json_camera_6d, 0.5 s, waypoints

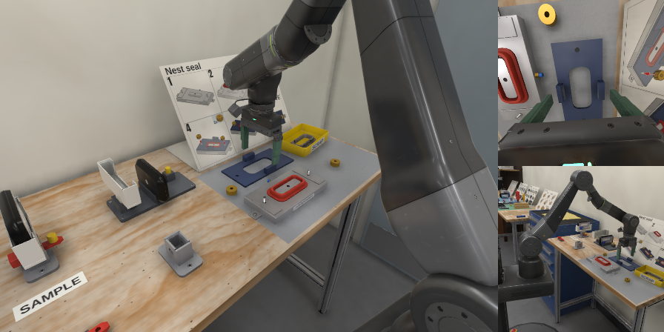R 30 -40 800, -2 85 53, -69 -39 61, 110. Base. Camera 440, 2 -85 -53
{"arm": {"position": [0.030, -0.040, 0.800], "rotation": [-0.720, 0.355, -0.596, -0.694, -0.391, 0.605], "gripper": 0.110}, "base": [0.000, 0.000, 0.000]}

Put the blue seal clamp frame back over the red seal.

{"arm": {"position": [0.030, -0.014, 0.816], "rotation": [-0.720, 0.356, -0.595, -0.693, -0.394, 0.604], "gripper": 0.110}, "base": [0.000, 0.000, 0.000]}
